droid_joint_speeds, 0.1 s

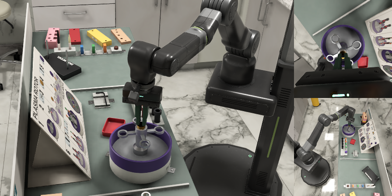R joints -77 60 29 0 91 160, 277 679 174, 0 0 -100, 99 13 0, 8. Torso joints 449. Base. Camera -34 1623 932, 25 -79 -56, -95 -32 4

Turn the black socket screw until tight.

[0.00, -0.01, 0.01, 0.01, -0.01, 0.08, 0.79, 0.000, 0.000, 0.000, 0.00]
